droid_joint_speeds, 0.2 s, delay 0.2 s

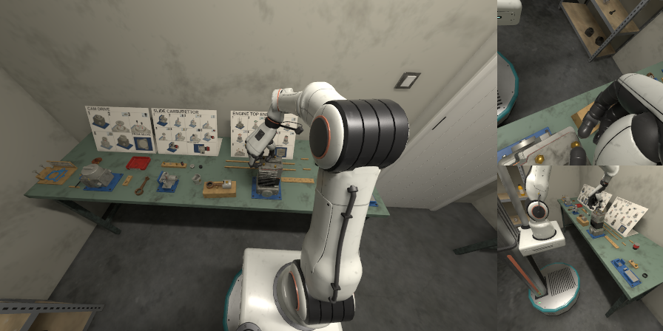R joints -7 20 97 -4 90 -151, 541 117 1042, 11 -18 -98, -53 82 -21, 5, tips 25 48 154, 25 86 156, 9 62 105, -14 57 93, -31 55 85. Torso joints 569. Base. Head 3 49. Camera 19 161 1632, 65 3 -76, 5 -100 0

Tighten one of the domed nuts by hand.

[0.00, 0.00, 0.01, 0.01, -0.01, 0.00, 1.00, 0.000, -0.016, 0.008, 0.000, 0.018, 0.011, -0.005, 0.000, 0.017, -0.003, 0.000, 0.019, 0.000, -0.004, 0.009, 0.000, 0.000, 0.000, 0.00, 0.00, 0.00]
